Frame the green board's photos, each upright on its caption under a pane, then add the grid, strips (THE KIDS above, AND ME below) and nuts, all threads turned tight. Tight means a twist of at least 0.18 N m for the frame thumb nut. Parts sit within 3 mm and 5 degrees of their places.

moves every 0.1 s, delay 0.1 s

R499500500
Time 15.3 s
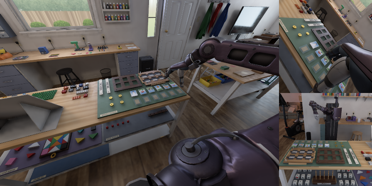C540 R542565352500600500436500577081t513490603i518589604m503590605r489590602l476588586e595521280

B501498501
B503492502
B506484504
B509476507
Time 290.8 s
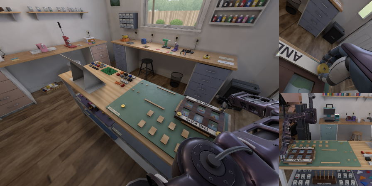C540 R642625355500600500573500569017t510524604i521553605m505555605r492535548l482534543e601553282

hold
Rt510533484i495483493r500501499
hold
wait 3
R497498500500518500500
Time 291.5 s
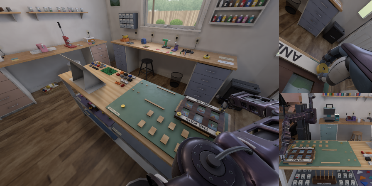C540 R642625355500600500573500569018t511524604i521554605m506555605r492536547l482535543e601553282

R497498500500535500500
R497499500500545500500
R497498500500544500500t512533484
R498498499500530499500t514532484m498481491
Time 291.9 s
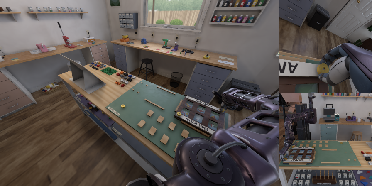C540 R642625356500600501597500525018t508525604i521553605m506557606r492536547l482535543e598552290

R498498498499514499500
hold
Rt516532484m500480490
hold
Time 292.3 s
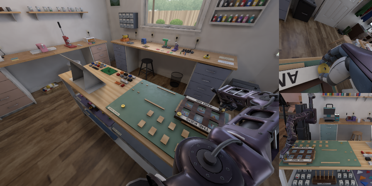C540 R641625356500600500599500514017t509525603i521553605m504557605r492536547l482535543e596552293

R499498498500507500500
R499498498500517500500
R498498498500520500500
R498498498500513500500
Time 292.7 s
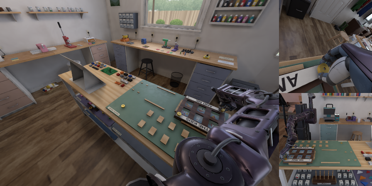C540 R642625356500600500600500498018t511525604i521553605m504557605r492536547l482535543e595553297

hold
Rt515532483i496482492
hold
Rt512525490i496486495m500484494
Rt504509498i498496499m500494498
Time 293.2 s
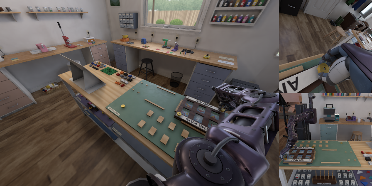C540 R642625356500600500600500494018t510524604i522554605m505557606r492536547l482535543e594554297

Rt500499500i499501500m500501500
Rt500497500i499503500m500503500
Rt501495500i500505500m500504500
Rt502487500i500512499m500511499r500500503l500500502
Rt502490500i499511499m500507499r500499503l500499502
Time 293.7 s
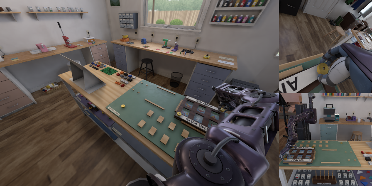C540 R642625355500600500600500494030t511519604i522560605m505563606r492536547l482535543e594554298

Ri498507500m500503500r500498506l501498505
Rt501499500i498501500r500499504l500499503
Rr500500503l500500502
R498497499r500500503l500500501
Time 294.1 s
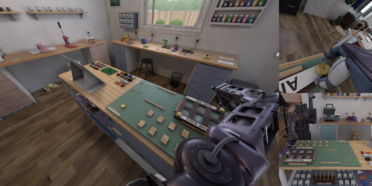C540 R642625355500600500600500493041t512513604i520567605m505566606r492534553l482533547e594554298

R498489499r500500502l500500501
R495480500500498500500l500500501e505498490
R481479501500491500500r500500501l500500501e509494482
R465485502500483500500l501500502e511491475
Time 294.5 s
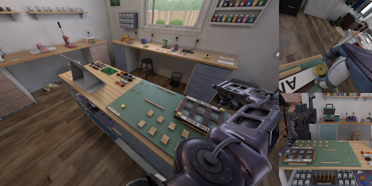C540 R639619356500600500600500498041t512513604i520566605m505566606r492534555l482533548e596552293

R451492503500476500500e510490477
R442497504500472500500e508492479
R439499505500470500500e506496483
R439500505500469501500
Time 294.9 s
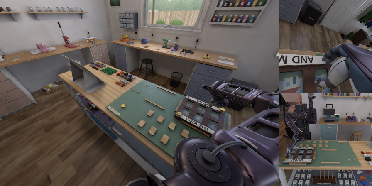C540 R619617357501600500594499533041t512513604i520566605m505566606r492534555l482533550e600548285

R438500505499469501500
R438500504499469501500
R438500505500469500500
R439501505500470500500
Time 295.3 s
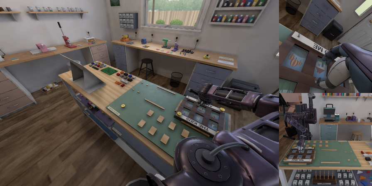C540 R595617359501600500572499569041t512513604i520566605m505566606r492534555l482533550e601547283

R440501505500470501500
R440500505500470501500
R440499504500469501500
R439500504500470500500
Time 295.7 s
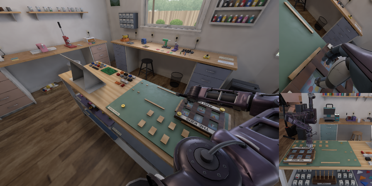C540 R571617360500600500539500592041t512513604i520566605m505566606r492534555l482533550e599547287

R439500504499470500500
R438500505500469500500
R439500505500469501500
R440500505500470501500
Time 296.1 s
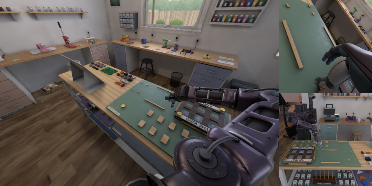C540 R548617362500600500497500600041t512513604i520566605m505566606r492534555l482533550e595549296

R440499505500470500500
R440499505500470500500
R439500504500470500500
R440500504500470500500
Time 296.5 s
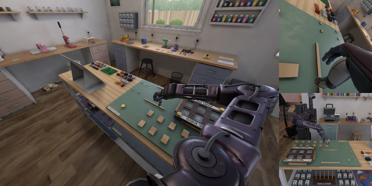C540 R524617364500600500457500591041t512513604i520566605m505566606r492534555l482533550e588552307

R440500504500470500500
R441499504500470501500
R440499504500470501500e465510531
R440499504500469500500e461507530
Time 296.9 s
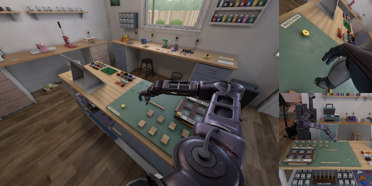C540 R500617365500600499424500566041t512513604i520566605m505566606r492534555l482533550e575558319

R440499505501470500500
R441501504501470500500
R442504504501470500500
R447510503500473500500
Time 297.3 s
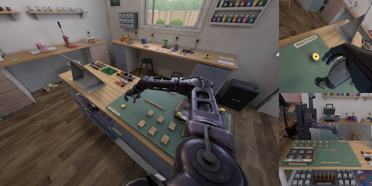C540 R477618367501600500405501530041t512513604i520566605m505566606r492534555l482533550e557561330

R463518502500481501500
R480522500501490501500
R494516499501496500500
hold
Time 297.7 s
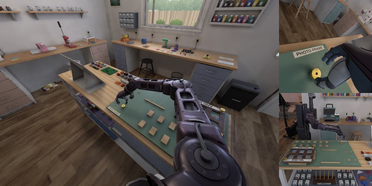C540 R467625367500600500401500512041t512513604i520566605m505566606r492534555l482533550e545566333

hold
hold
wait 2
R502500499
hold
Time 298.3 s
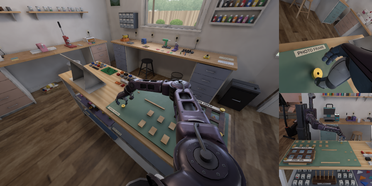C540 R467625367500600500401500512041t512513604i520566605m505566606r492534555l482533550e545566333

hold
R500499499
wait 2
R500505501
R501511503
R500516502
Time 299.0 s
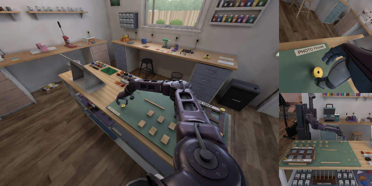C540 R468627368500600500401500512041t512513604i520566605m505566606r492534555l482533550e545567333

R500517500
R499512499
hold
hold
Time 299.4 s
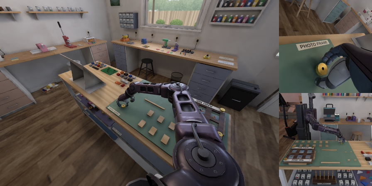C540 R468632369500600500401500512041t512513604i520566605m505566606r492534555l482533550e543570332

hold
Rt500505500i500495500m500494499
hold
hold
Rt500503500i500496500m500496500
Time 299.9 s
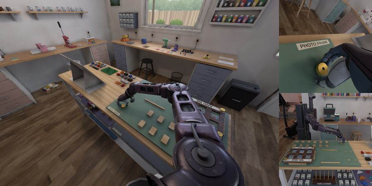C540 R468632369500600500401500512033t512517604i520562605m505561605r492534555l482533550e543570332

Rt500503500i500496500m500496500
Ri500496500m500496500
Rt500503500i500496500m501496500
Rt500503500i500496500m501496500
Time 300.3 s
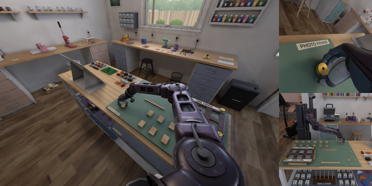C540 R468632369500600500401500512025t512520604i520558605m505557605r492534555l482533550e543570332

Rt500503500i500496500m500496500
Rt500501500i499500500m499500500
Rt501506499i499499500m500499499r500500499l500500499
Rt501511497i499497499m500497498r500500497l500500498
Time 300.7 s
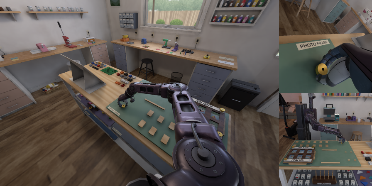C540 R468632369500600500401500512024t512520604i520556605m505555605r492534555l482533550e543570332

R500494499t501512497i499495499m500495498
R500483498i499494498m500494498l500500498
R501474499m500493498r500500498l501500498
R504471499500501500500r500500498
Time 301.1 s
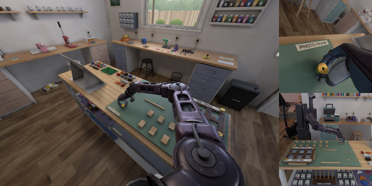C540 R468628368500600500401500512021t513522604i520556605m505555605r492534553l482533548e545568332

R515472501500504500500r500500498l500500498e518483498
R531475503500509500500
R546481506500514500500t500511498m500494498r500500498l500500498
R555490506500516500500
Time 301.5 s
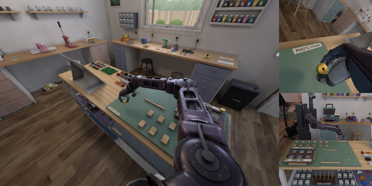C540 R476618370500600500402500520021t513522604i520556605m505555605r492534550l482533545e556561330

R557497507500516500500
R557499507500517500500i500495499r500501498l500501499
R556499507500517500500
R558500507500517500500
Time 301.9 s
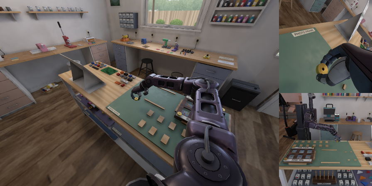C540 R498617373500600500409500542021t513521604i520555605m506555605r492534548l482534544e571558322

R557500507500517500500
R557500507500517499500r499501499l500501499
R556499507500517499500
R557499508500517500500
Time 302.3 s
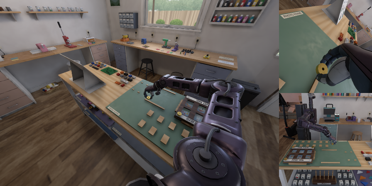C540 R521617377500600500421500562021t513521604i520555605m506555605r492535547l482535543e582555313

R557499508500516500500
R557500508500517499500
R556500507500517499500
R556499507500517500500
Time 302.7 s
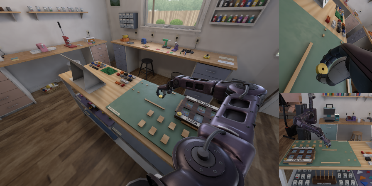C540 R544617381500600500438500578021t513521604i520555605m506555605r491536547l482535543e588552306

R557499508500517500500
R557499508500517500500e507500491
R557500508500517499500
R556499508500517499500
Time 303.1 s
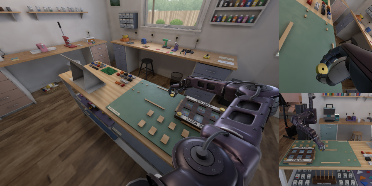C540 R567617384499600500457500590021t513521604i520555605m506555605r491536547l482535543e591551302

R556499508500517499500
R557499508500517499500
R550499507501515500500
R538499505501512499500
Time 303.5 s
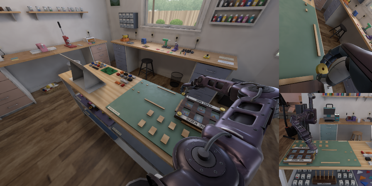C540 R589616388500600500479500598021t513521604i520555605m506555605r491536547l482535543e591551303

R524499503500508499500
hold
hold
R498499499
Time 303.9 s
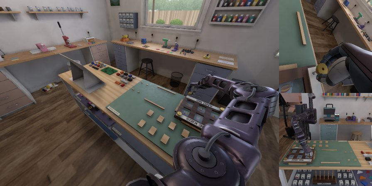C540 R598616389500600500489500599021t513521604i520555605m506555605r491536547l482535543e590552304

hold
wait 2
R498500499
R497500499
hold
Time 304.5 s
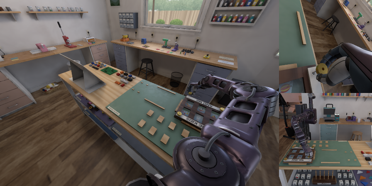C540 R598617389500600500488500599021t513521604i520555605m506555605r491536547l482535543e590552304

hold
hold
R499504500
R500508500
R500510500
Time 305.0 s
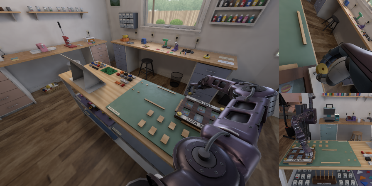C540 R598618389500600500488500599021t513521604i520555605m506555605r491536547l482535543e590553305

R499508500
R498505500501500500500
R498504499
R498504499
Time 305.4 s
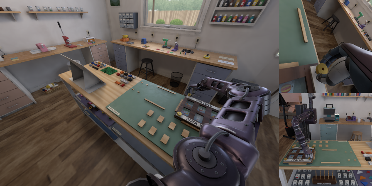C540 R598621389500600501488499599021t512521604i520555605m506555605r491536547l482535543e589553306

R498504499
R498504499
hold
hold
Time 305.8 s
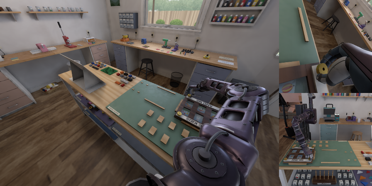C540 R598623389500600500488500599021t513521604i520555605m506555605r491536547l482535543e589554306

hold
R499500499
R499502500500501500500
R499502500500504500500
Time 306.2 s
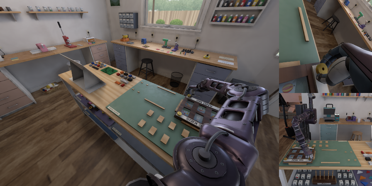C540 R598623389500600500489500599021t513521605i520555605m506554605r491536547l482535543e589554306

R499501499500509500500
R500501499499518500500
R500501499499526500500
R499501499500532500500
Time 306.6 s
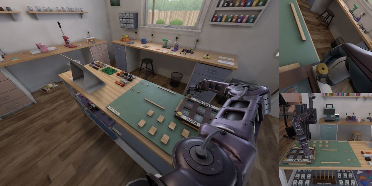C540 R598623389500600499510501599021t513521605i521555605m506554605r491536547l482535543e589552306

R499501499500536500500
R500501499500540500500
R500501499500544499500i499497499m499495498r500501500
R500501499500549499500t501512496
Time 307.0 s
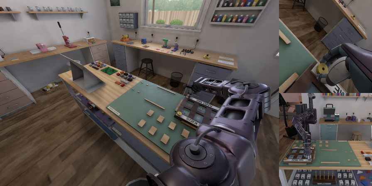C540 R598623389499600500558501581021t512521604i520555605m506555605r491536547l482535543e588552308

R500501499500551499500
R500501499500553499500e473517528
R499501498500544499500
R499500499500525499500
